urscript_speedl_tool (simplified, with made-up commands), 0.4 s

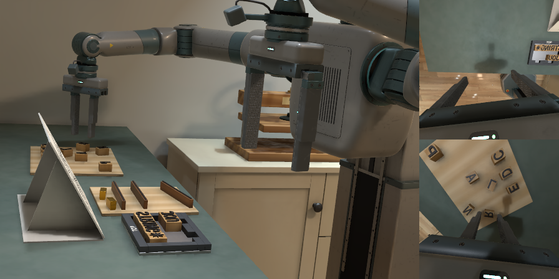R -342 401 1908, 0 100 0, -92 0 40, 46. L 114 205 956, 0 100 0, -47 0 88, 128. Base. Camera 467, 2 20 98, 100 -9 0

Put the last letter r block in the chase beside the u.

right: speedl(in_tool([0.000, -0.003, 0.053, 0.00, 0.00, 0.00]), a=5)
right: rq_move(173)
left: speedl(in_tool([0.000, 0.000, 0.000, 0.00, 0.00, 0.00]), a=5)
left: rq_move(0)
set_base([0.000, 0.000, 0.000])
